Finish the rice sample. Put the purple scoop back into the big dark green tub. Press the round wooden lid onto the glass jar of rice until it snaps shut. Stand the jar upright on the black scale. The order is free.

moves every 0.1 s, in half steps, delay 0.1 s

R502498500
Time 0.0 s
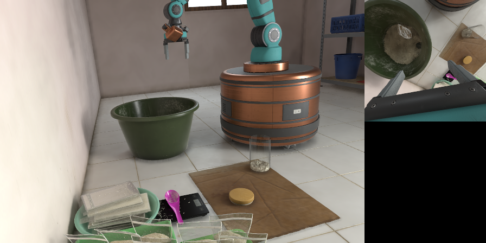C517 R493525614500600500586500449110

R501506490498498500500
R497522472496494500494
R495544446492490503500
R491566423488484503496
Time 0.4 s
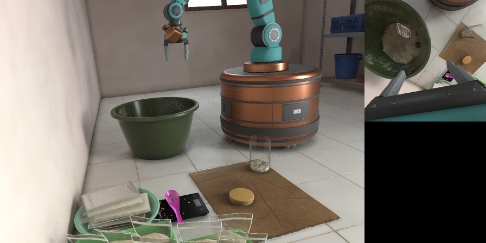C517 R492527611500600499587499450104

R489580405484482503500
R488588397482480504496
R488590393482480504500
R488592391482478504496
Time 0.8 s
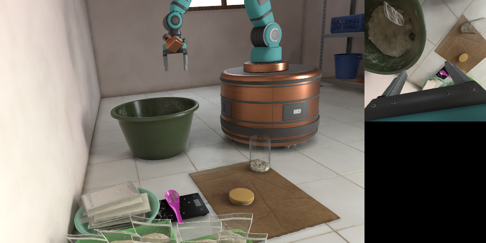C517 R490542594499599490592497461096

R488592391482478504500
R488592391482478504496
R488590391480478504500
R488590391480478506497
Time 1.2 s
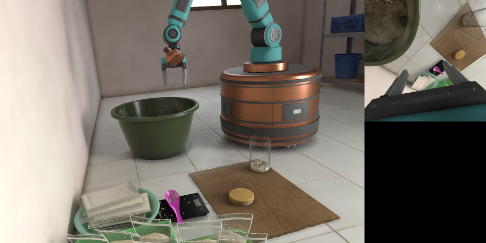C517 R489555578499598482596495471088

R488590391480478506500
R488592391482478506496
R488592391482480504500
R490592390482480504496
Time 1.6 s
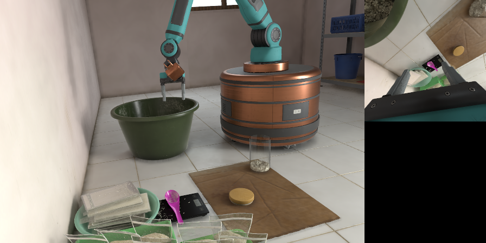C517 R487570561500596472599495484081

R488590391480478504500
R488590389480478504496
R488590391480478504500
R490590388482478504497
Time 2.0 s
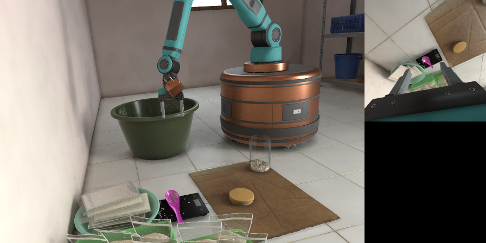C517 R485586543502593463600496496073

R490590390482480504500
R490592392482482504500
R492596396484484503500
R495600402486486503496
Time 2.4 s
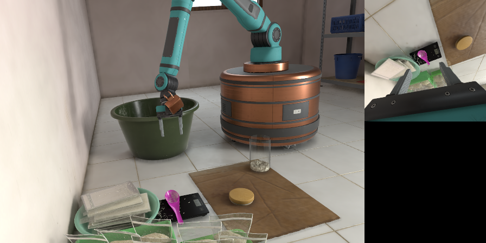C517 R483601526506589456600497507070

R499604406488488503500
R502608409490490503500
R504608415492492503500
R505608423
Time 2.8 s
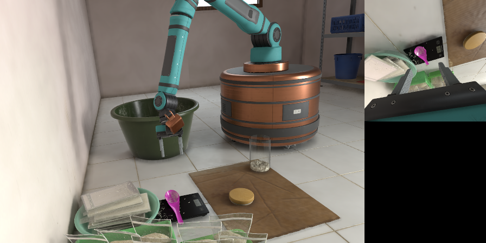C517 R483621509508587451599499515066

R506594435
R506574451
R505546467
R503522484
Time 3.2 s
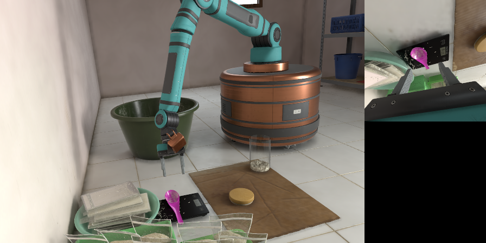C517 R484634500508586450599500516066

hold
hold
hold
hold
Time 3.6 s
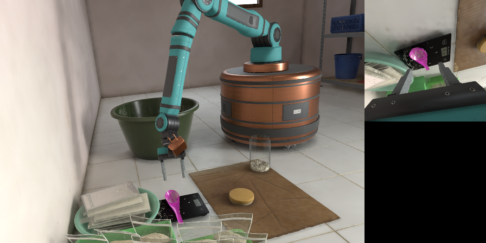C517 R484636499508586450599500516066

hold
R502494502
hold
hold
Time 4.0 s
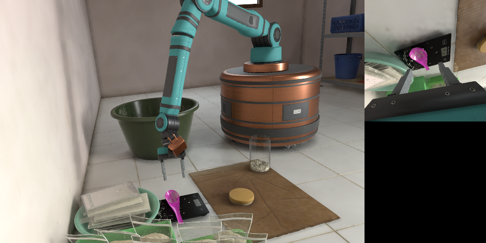C517 R484636499508586450599500516066

R500496500
hold
hold
hold
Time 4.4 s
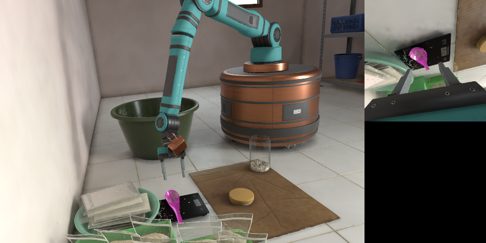C517 R484636499508586450599500516066

hold
R493506485500494500500
R483518469500488500500
R484542453500486500500
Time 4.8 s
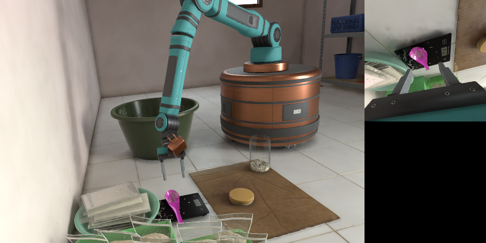C517 R483637497509586450598500518066

R489560447500488500500
R499568450
R504564455
R507552465
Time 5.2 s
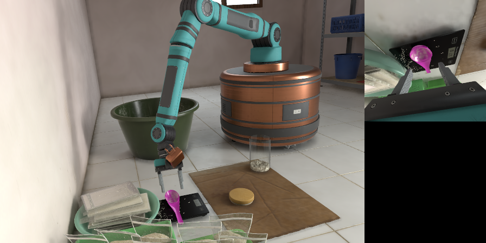C517 R482647489512586451597499523066

R508542473
R506530481
R503520486
R501512490
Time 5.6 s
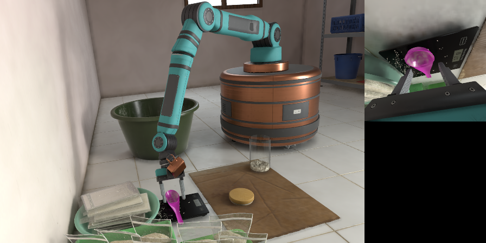C517 R483653485512586451597500523066

R501506494
R502502498
hold
R500498500
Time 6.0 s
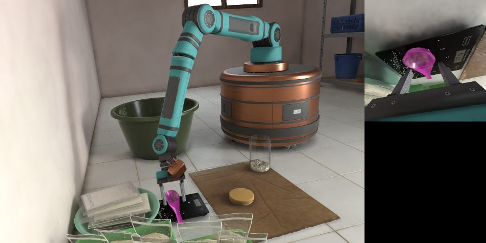C517 R483655484512586451597500523066

R500498500500500500460
R500498500500500500460
R500496500500500500460
R500496500500500500490
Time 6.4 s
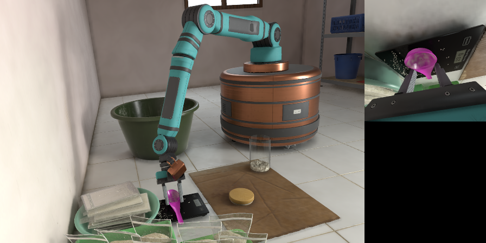C517 R483655484512586451597500523045

R500496500500500502490
R502496500498500502490
hold
R502496500500500500500
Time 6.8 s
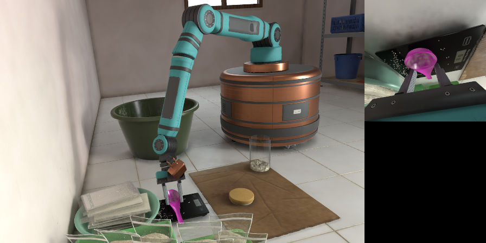C517 R483655484512586450597500523045

hold
hold
R500498502
hold
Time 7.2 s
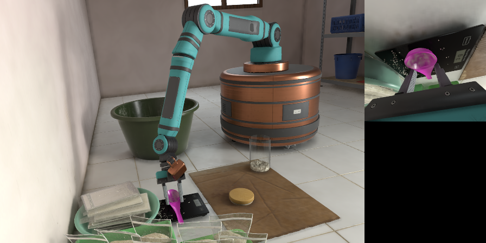C517 R484655484512586451597500523045

hold
hold
R500496500
hold
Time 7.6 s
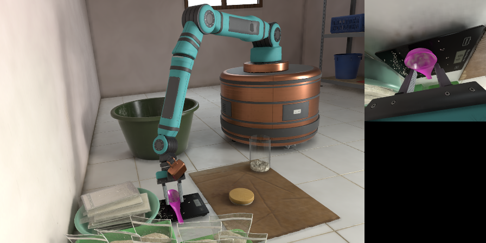C517 R483655484512586451597500523045

hold
R501474506
R501450516500502500500
R502418538502508498500
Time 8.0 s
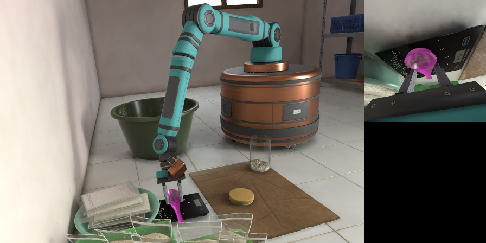C517 R483652485512586450597500523045

R504404564508514495500
R506400590513522493500
R508408606519526490500
R507424600523528492500
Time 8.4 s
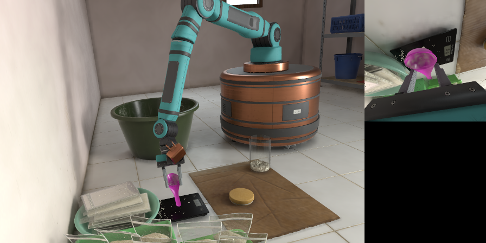C517 R484639495510588453599497515045

R506440586524524496500
R505452572524522498500
R504456566522520500500
R502456564523524506500
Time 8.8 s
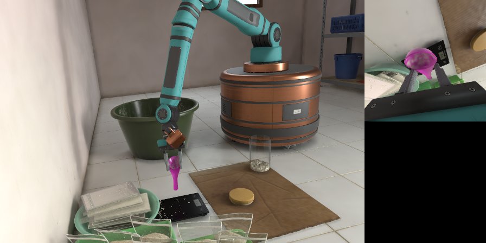C517 R485629509507593463600493501045

R500456564521526512500
R500458560522528516500
R499462556520526518500
R500456562516528519500
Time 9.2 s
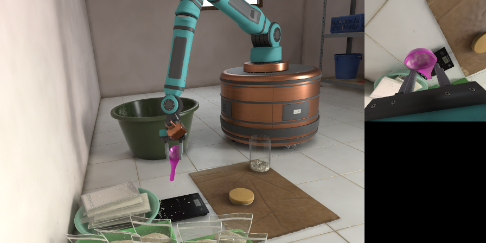C517 R484623519497597474599499486045

R501442580510534517500
R502436588503536516500
R501446572499528512500
R500468548495518511500
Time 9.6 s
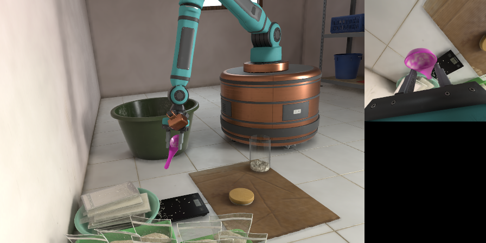C517 R484614531484597481594510468045

R503482528493510507500
R504486520491508507500
R506484518491508507500
R502482520489508507500
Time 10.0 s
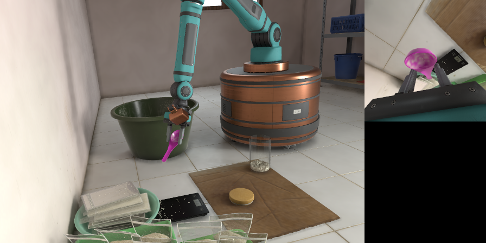C517 R484611536478595480591514461045

R501474530487512513500
R498460544484518518500
R500442570475524514500
R502424590469528507500
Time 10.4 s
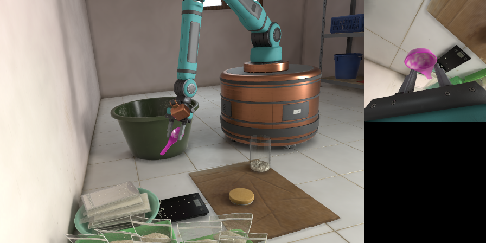C517 R484605542468591474586516452045

R506414606470528499500
R510410612475530492500
R511410616483530490500
R509412618489532489500
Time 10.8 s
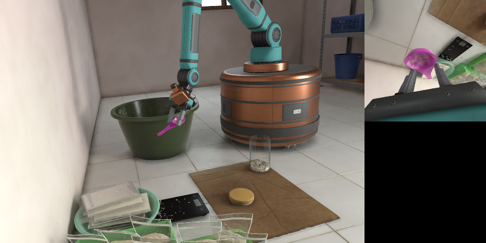C517 R485593558465587466578507438045

R507414620493534493500
R507416622495536494500
R508426628498538496500
R508438634500538496500
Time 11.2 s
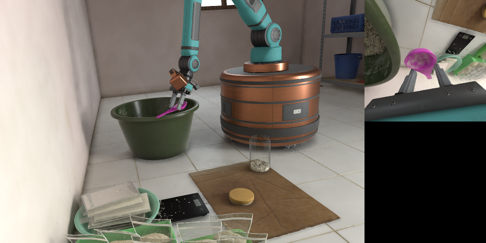C517 R486578580462587469563500422045

R509458640500536496500
R509476644502534498500
R510494648502532498500
R510506650502532500500
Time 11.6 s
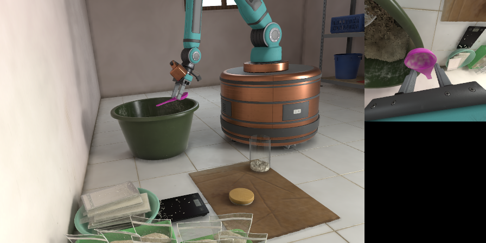C517 R487573603458588476547498412045

R510516650502532500500
R510522648504532500500
R510528648504534500500
R509530646504534500500
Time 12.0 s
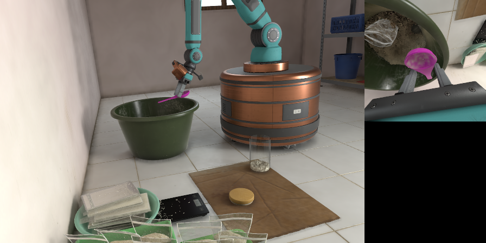C517 R489576624456588483533498405045

R511532644504532500500
R509530636504530500500
R508526612502526500500
R506520586502520500500
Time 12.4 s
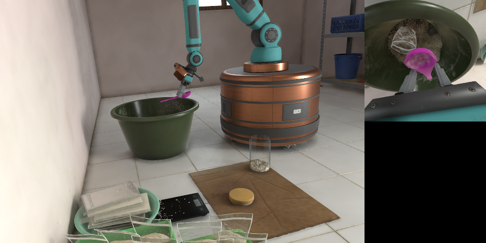C517 R490581648454588493514499401045

R505512550
R502504526
R501500508
hold
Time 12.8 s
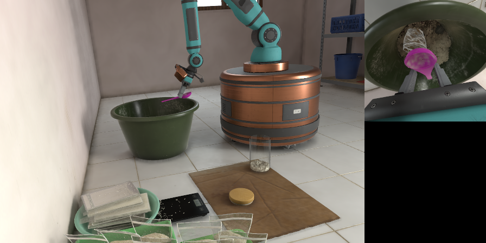C517 R491583655453588496509500400045

hold
hold
hold
hold
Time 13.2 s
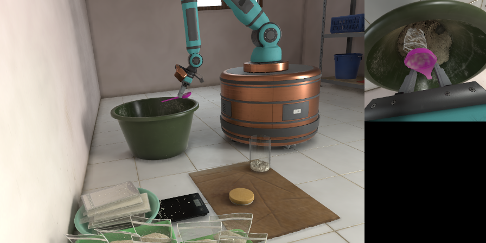C517 R491583655453588496509500400045

R479496492500504500500
R452496484500510500500
R417498472500516500500
R394498462500522498500
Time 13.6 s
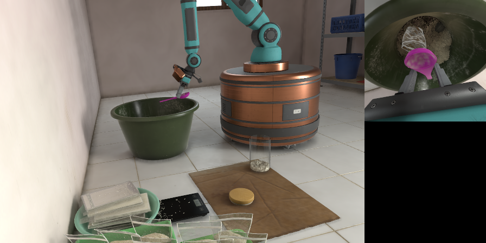C517 R484583653454589498504500400045

R378498457500524498500
R369498454500526498500
R369508454500526498500
R371522454498528498500
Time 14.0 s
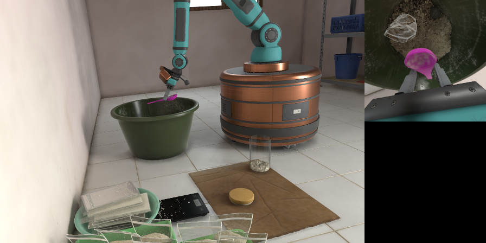C517 R464583646455589505490500400045

R382548457498528498500
R396574463498528498500
R421602473500524500500
R446620483500522500500
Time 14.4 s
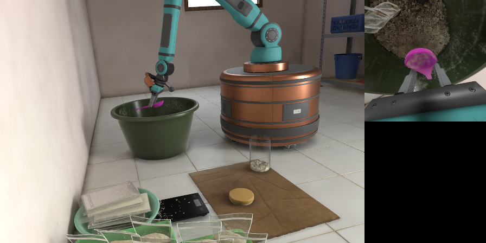C517 R447592640458590510476500403045

R471632491500518500500
R487638495500516500500
R498642500500514500500
R502642502500512500500
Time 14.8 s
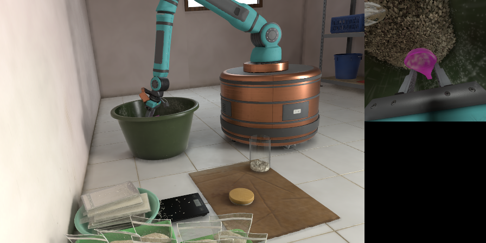C517 R442614638460590514466500406045

R502638502500512500500
R502628502500512500500
R502606502500510500500
R502578502500508500500
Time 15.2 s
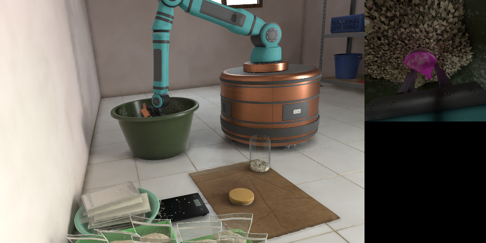C517 R442636638461591517460500408045

R502544500
R502520500
hold
R500498500
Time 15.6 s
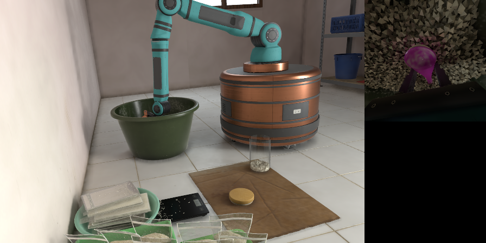C517 R442645638462590519457500410045

hold
hold
R500498500
R500504500
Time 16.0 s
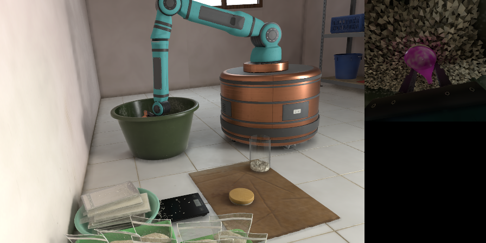C517 R442645638462591518457500410045

R500508500
R500512500
R500512500
R502512500
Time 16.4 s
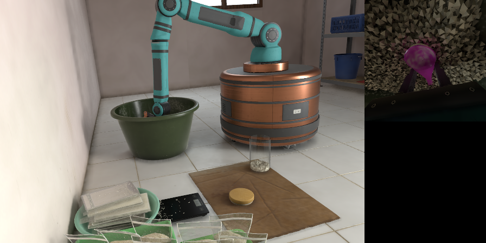C517 R442646638462590519457500410045

R502512500
R502514500
R500514500
R500514502
